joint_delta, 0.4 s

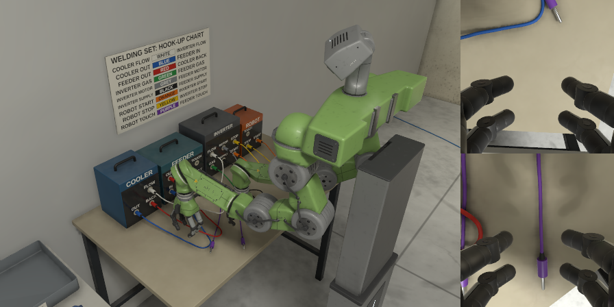R joints -33 -20 68 44 142 114 -50, 418 21 76, 0 0 -100, -71 -71 0, 44, tips 18 -30 147, 18 30 146, -18 30 147, -18 -30 146. L joints 11 -26 85 45 47 -131 40, 466 274 169, 0 1 -100, -100 -5 0, 44, tips 19 30 146, 18 -30 146, -18 -30 146, -18 30 146. Torso joints 843. Base. Camera -419 1025 1227, 56 -63 -53, -74 -67 1

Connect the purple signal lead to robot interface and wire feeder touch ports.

R500497503502499502499499i500500500m500500500r500500500 L420531495470497506851499i500500500m500500500r500500500 T499 B500500500
